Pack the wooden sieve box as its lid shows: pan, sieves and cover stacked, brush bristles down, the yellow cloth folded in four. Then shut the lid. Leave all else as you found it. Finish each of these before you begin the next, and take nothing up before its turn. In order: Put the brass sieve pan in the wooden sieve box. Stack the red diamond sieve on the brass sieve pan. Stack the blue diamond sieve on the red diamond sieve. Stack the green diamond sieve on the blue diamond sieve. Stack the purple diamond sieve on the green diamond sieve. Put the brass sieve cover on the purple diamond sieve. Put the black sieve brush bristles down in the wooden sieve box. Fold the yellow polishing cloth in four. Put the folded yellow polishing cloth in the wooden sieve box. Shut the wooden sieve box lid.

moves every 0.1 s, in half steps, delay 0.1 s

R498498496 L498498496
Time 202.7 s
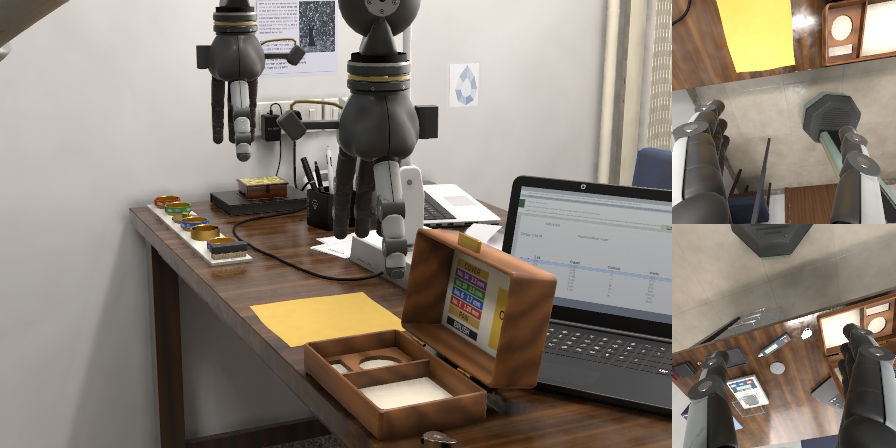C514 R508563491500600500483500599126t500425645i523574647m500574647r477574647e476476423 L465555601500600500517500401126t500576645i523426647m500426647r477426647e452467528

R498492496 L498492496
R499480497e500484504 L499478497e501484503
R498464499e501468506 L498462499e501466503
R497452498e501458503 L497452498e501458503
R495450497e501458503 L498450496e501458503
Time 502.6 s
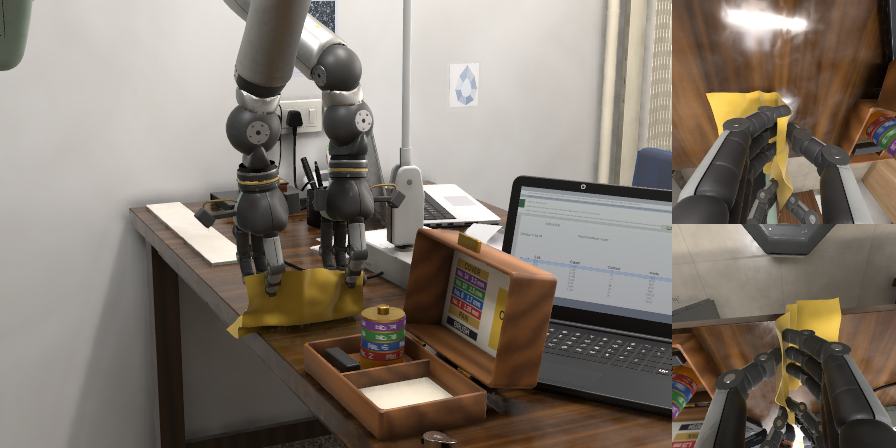C514 R474611610509600501462502592000t500492644i523507646m500509646r477508646e483493556 L503611622501598478537479409000t500508645i523498646m500492648r477498646e448496672

R485510529486500493500 L484508533487500495500
R485514531486500493500 L483514534485500495500
R485518531486500493500 L483518534483500494500
R485520529486500491500e461540561 L484520533486500493500
R486522527486500491500e457546555 L485520529486500493500
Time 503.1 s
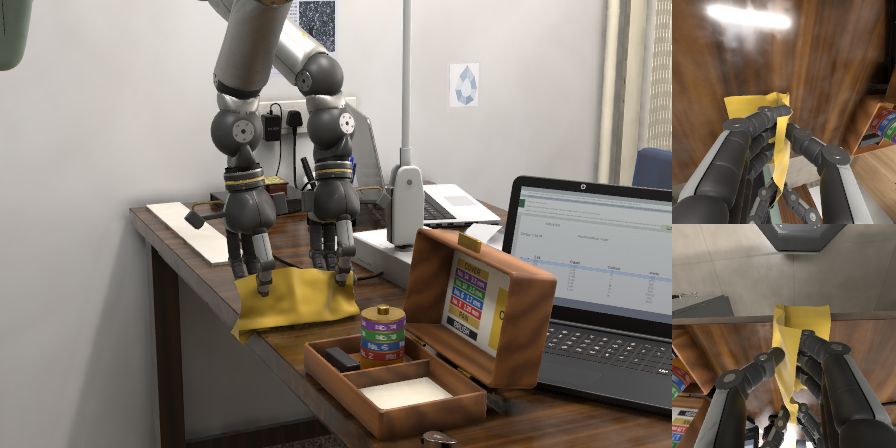C514 R471614617515598490463515591000t500492644i523507646m500509646r477508646e477497570 L500614630505594467536467413000t500508645i523498646m500492648r477498646e443499683

R487522523487500493500e457532555 L486520527487498493500
R487520523489500496500e456526552 L487522525489498494500
R488522521489500494500e455536543 L486524521489500494500
R490522517489500494500e453544536 L491522520489500494500
R491522514491500495500e455542531 L491522518491498495500
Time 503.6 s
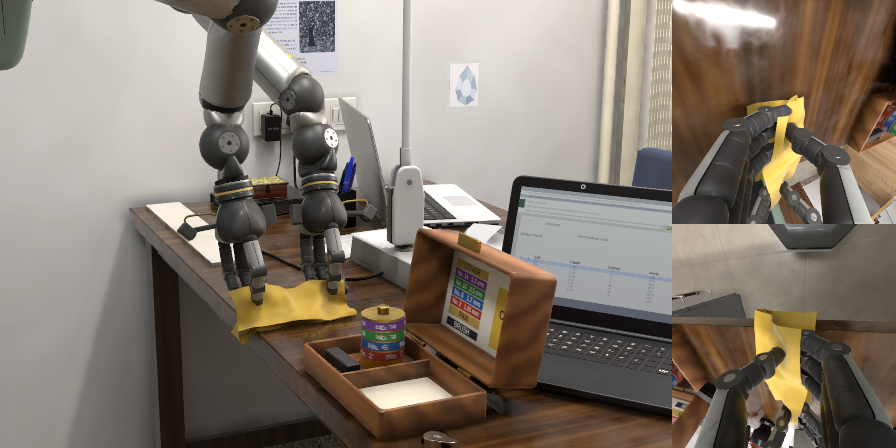C514 R468620624520595478464528589000t500492644i523507646m500509646r477508646e465507584 L497620638511589456534455417000t500508645i523498646m500492648r477498646e436504693

R492520512492500497500e458532528 L493518514493498495500
R494512506 L493512508
hold
R501498498501500498500
hold
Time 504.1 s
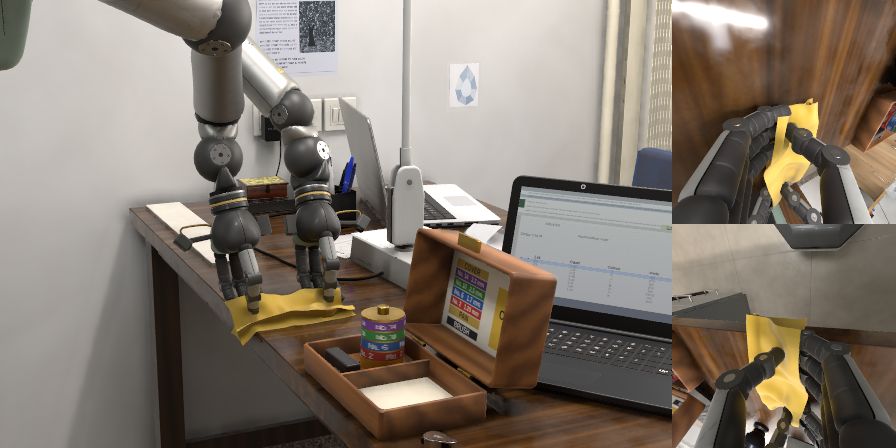C514 R467624627522594472465534587000t500492644i523507646m500509646r477508646e458513590 L496624641514586452533450420000t500508645i523498646m500492648r477498646e433508695

R499498497
hold
hold
R499498496
hold
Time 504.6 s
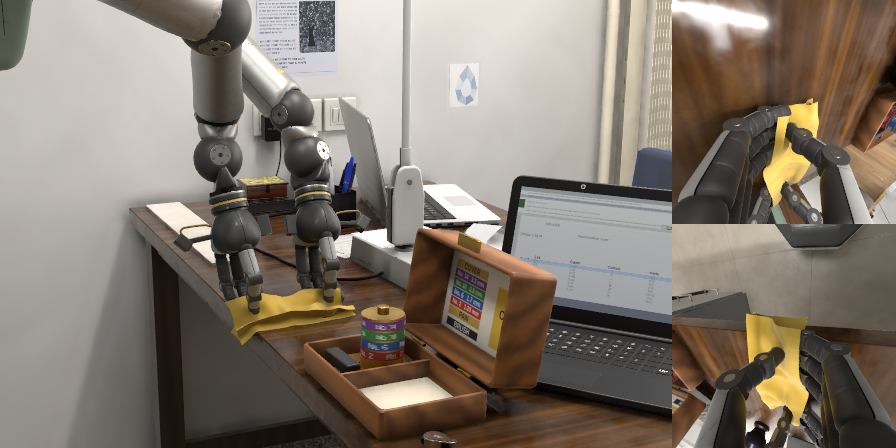C514 R467625627523593473465534587000t500492644i523507646m500509646r477508646e457513590 L495624641514586452533450420000t500508645i523498646m500492648r477498646e433508695

hold
hold
L499498497
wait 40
R501498492 L500498494
R502500488t500501500 L501500490
Rt500500501i500501500r500501500 L501498492t500498499i500498500m500504498r500498500
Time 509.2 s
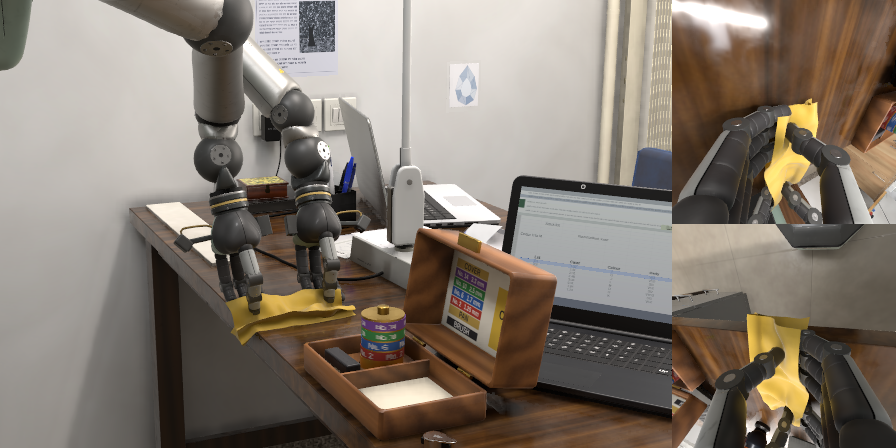C514 R467625626523593472465534587000t500492644i523507646m500509646r477508646e458513589 L496624640514586452533450420000t500508645i523498646m500492648r477498646e433508695

R499498496t500497501i500503501m500501500r500502501 Lt500499499i500497500m500503498r500497500
R498496499t500494501i500506501m500505500r500505501 L497494501t500504500i500492501m500498498r500492501
R498494499t500496501i500503501m500502500r500502501 Lt500501500i500496501m500501498r500496501
Rt500494500i500505500m500505500r500505500 L497496501t500505501i500494501m500498499r500494501
R498496499t500498500i500502500m500501500r500501500 L497496501t500503500i500498500m500499500r500498500
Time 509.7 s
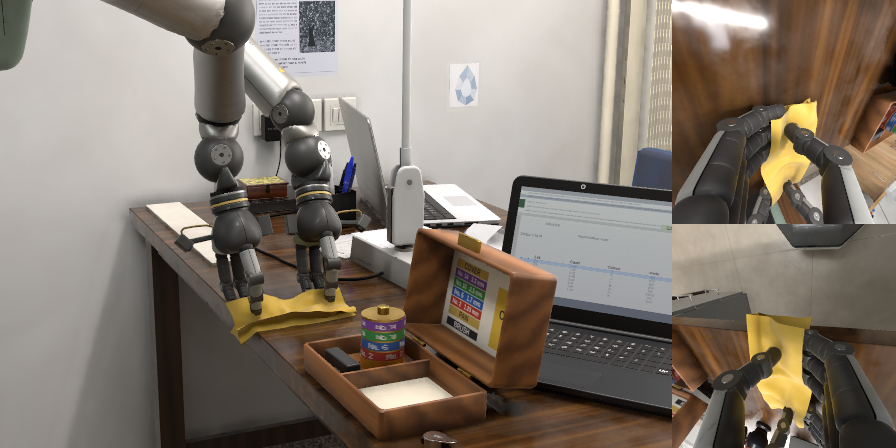C514 R467624626523593473465534587006t500488645i523511647m500511646r477511647e459513589 L496624640514586452533450420000t500509645i523492647m500491646r477492646e433508695

Rt500495500i500505500m500504500r500504500 L497494501t500506500i500495500m500495500r500495500
Rt500498500i500502500m500501500r500501500 L496494501t500501500i500499500m500499500r500499500
R499496497t500495500i500505500m500505500r500505500 Lt500504500i500496500m500496500r500496500
R498496499t500499500i500501500m500502500r500502500 L497496501t500502500i500498500m500498500r500498500
R498496499t500496500i500504500m500505500r500505500 L497494501t500505500i500495500m500495500r500495500
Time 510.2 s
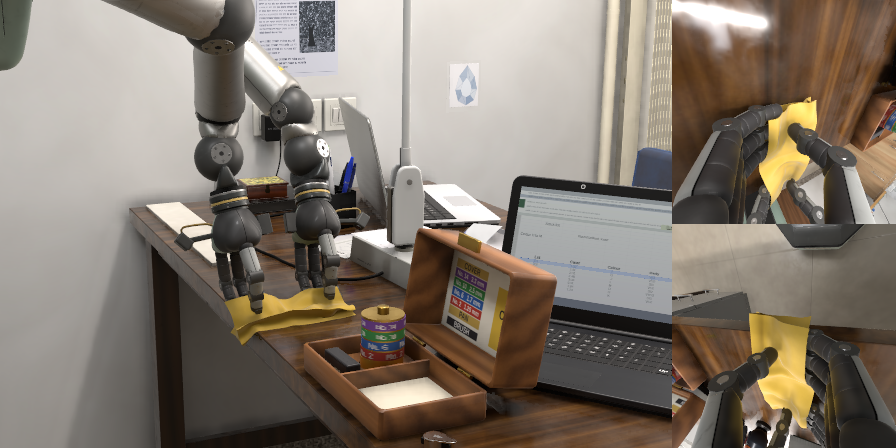C514 R467624626523593473465534587015t500483645i523515647m500515646r477515646e459513589 L495623641514586452533450420008t500514645i523488647m500488646r477488647e433507696

R496494499500498500500t500493500i500507500m500507500r500507500 L497492503t500507500i500492500m500493500r500492500
R494480504506496502500t500492500i500508500m500508500r500508500 L493486514t500510500i500489500m500490500r500490500
R495464509511492504500t500499500i500501500m500501500r500501500 L486478527t500509500r500491500
R498460506511486506500t500498500i500502500m500501500r500501500 L482470534t500506500
R500466500508480507500t500496500i500504500m500503500r500504500 L478466537502496501500
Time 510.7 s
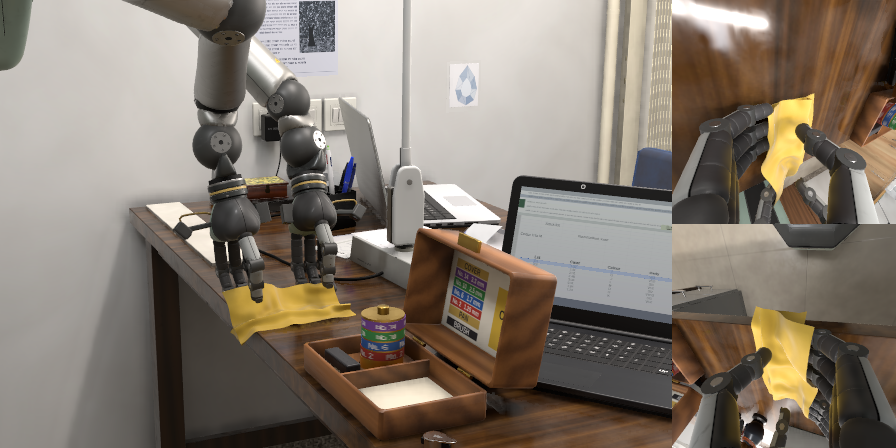C514 R467619628522595478460529587027t500477645i523521647m500522646r477522647e462509587 L493620646514587452533450420028t500524645i523477647m500478646r477478647e431505699

R502476494504472506500t500491500i500508500m500508500r500508500 L471452545508488503500r500499500
R504482489501466504500t500489500i500511500m500511500r500511500 L462436552513482505500m500499500
R504488484499464504500t500491500 L459428555513482505500
R505488485501464504500 L456428557513480507500
R506488483500466506500 L456428557514478507500
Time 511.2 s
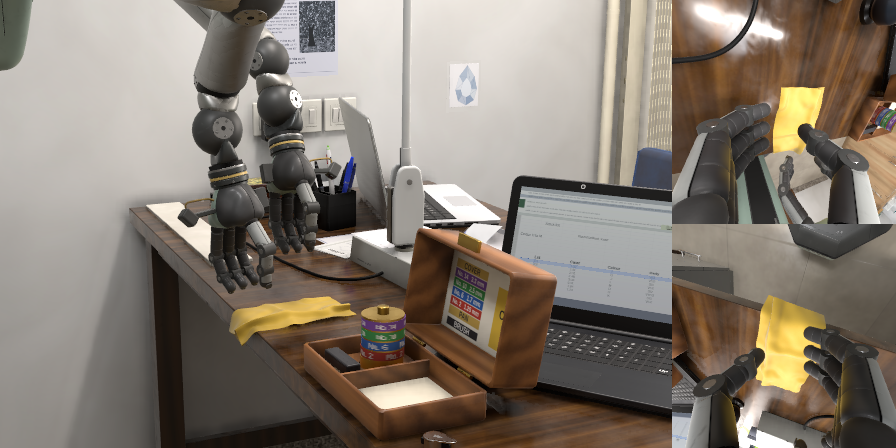C514 R468614626522597486435525572047t500467645i523532647m500532646r477532647e470503580 L485604660517591462545458421032t500525645i523476647m500476646r477476647e420492713

R506488483498464506500 L456426557516480508500
R506488483499464504500 L459426555514480507500
R506488483499464504500e517470481 L460430554514480507500
R505490485499464504500 L467444544511484506500
R503490484499464504500 L477462530508490503500e478472509
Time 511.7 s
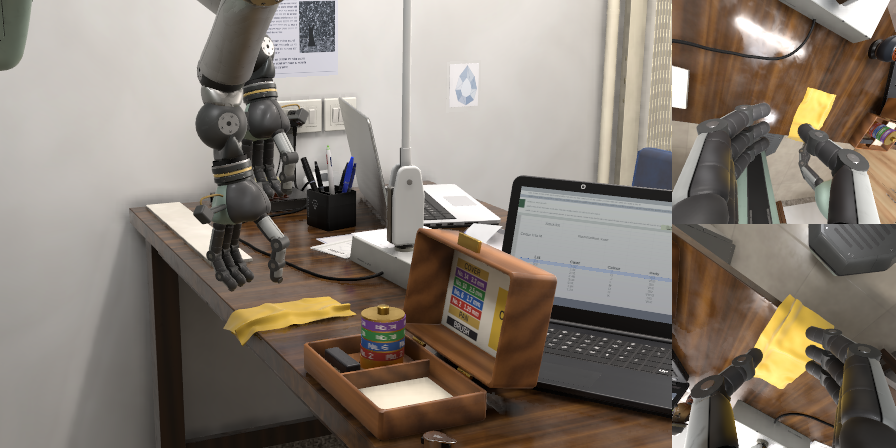C514 R469611622521597492414522546050t500466645i523533647m500533646r477533647e475497575 L474586676518596477562471427032t500525645i523476647m500476646r477476647e406479723

R503492486500466506500 L489480513506496502500e496486501
R503494486500464506500 Le505492498
R501496485498464506500
R498494489499466502500
R492498487501470490500
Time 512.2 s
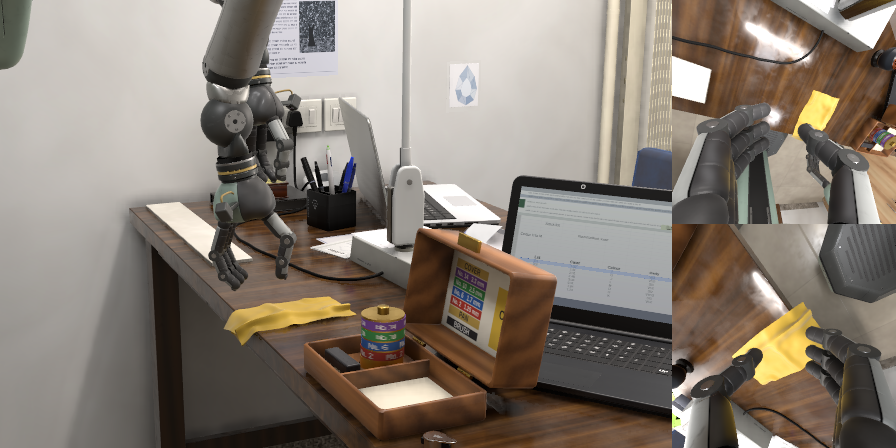C514 R470610619518598497403518515050t500466645i523533647m500533646r477533647e478491570 L472582679517597481565474428032t500525645i523476647m500476646r477476647e403475724

R488500487504476478500e499508502
R485502488504478472500e493526508
R485506488504480472500e494536504
R483508490506480472500e489542507
R480510491506480470500e483550513
